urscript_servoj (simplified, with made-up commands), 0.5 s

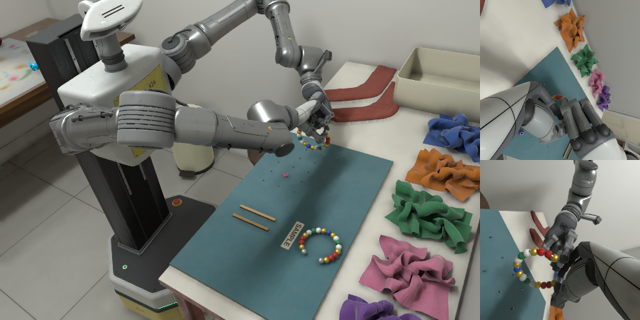R joints 113 39 -117 97 -40 -11 121, 651 132 121, 61 26 -75, -2 95 31, 3, tips 17 36 122, 19 64 124, 7 47 80, -11 43 71. L joints 92 83 -94 125 117 -17 115, 604 138 138, 1 -100 -7, -58 -6 81, 1, tips 17 -38 134, 17 -63 135, 7 -49 68, -11 -47 60. Torso joints 512. Camera 888 -717 786, -41 64 -65, 89 45 -11
right: servoj([1.9715, 0.6839, -2.0360, 1.6942, -0.7043, -0.1947, 2.1042])
right: rq_move(248)
right: set_thumb([0.017, 0.036, 0.122])
right: set_index([0.019, 0.064, 0.124])
right: set_middle([0.007, 0.047, 0.080])
right: set_ring([-0.011, 0.043, 0.071])
left: servoj([1.6042, 1.4400, -1.6363, 2.1874, 2.0388, -0.2966, 2.0037])
left: rq_move(252)
left: set_thumb([0.017, -0.038, 0.134])
left: set_index([0.017, -0.063, 0.135])
left: set_middle([0.007, -0.049, 0.068])
left: set_ring([-0.011, -0.047, 0.060])
set_torso([0.512])

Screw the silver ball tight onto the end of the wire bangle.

right: servoj([2.0241, 0.6573, -2.1295, 1.7471, -0.6317, -0.3597, 2.2002])
right: rq_move(254)
right: set_thumb([0.018, 0.044, 0.119])
right: set_index([0.020, 0.055, 0.121])
right: set_middle([0.007, 0.047, 0.076])
right: set_ring([-0.011, 0.043, 0.068])
left: servoj([1.6031, 1.4413, -1.6362, 2.1886, 2.0386, -0.2952, 2.0023])
left: rq_move(255)
left: set_thumb([0.024, -0.054, 0.129])
left: set_index([0.020, -0.046, 0.128])
